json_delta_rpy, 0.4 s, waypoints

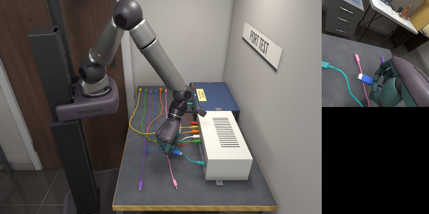R 315 -346 65, 0 -3 -100, -76 -65 2, 0, tips 18 38 106, 20 52 108, 7 45 63, -10 43 56, -22 42 51. Base. Camera 104 -1018 710, 21 82 -52, 97 -26 -1

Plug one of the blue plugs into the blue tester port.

{"arm": {"position": {"x": 51.0, "y": 25.0, "z": -6.0}, "rotation": {"roll": -1.1, "pitch": 0.0, "yaw": 24.8}, "thumb": {"thumb_x": 0.9, "thumb_y": 5.9, "thumb_z": -3.0}, "index": {"index_x": 0.3, "index_y": -5.5, "index_z": -3.5}, "middle": {"middle_x": 0.0, "middle_y": -0.8, "middle_z": 0.6}, "ring": {"ring_x": -0.3, "ring_y": 0.3, "ring_z": -0.3}, "little": {"little_x": 0.4, "little_y": 0.0, "little_z": 0.1}}}
